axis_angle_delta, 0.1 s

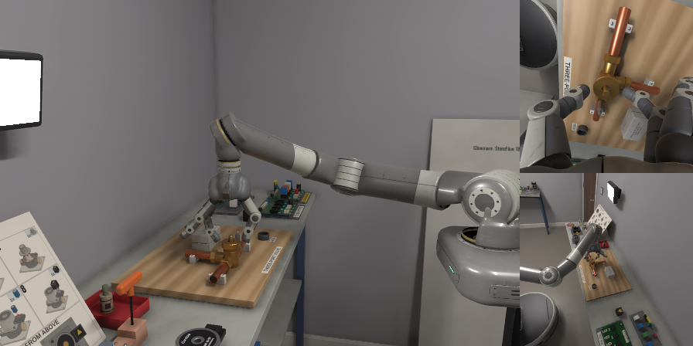R 703 -27 972, 0 1 -100, 100 9 0, 58, tips 0 -42 175, 30 121 161, 0 39 178, -30 122 159. Base. Camera 443 1036 1379, 16 -96 -21, -99 -16 -1

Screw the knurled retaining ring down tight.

position: 0.0 0.0 0.0; rotation: -0.03 -0.01 1.00 26.0; gripper: 5.8; thumb: 0.0 0.0 0.0; index: 0.0 0.4 -0.4; middle: 0.0 0.0 0.0; ring: 0.0 0.4 -0.4
base: 0.0 0.0 0.0
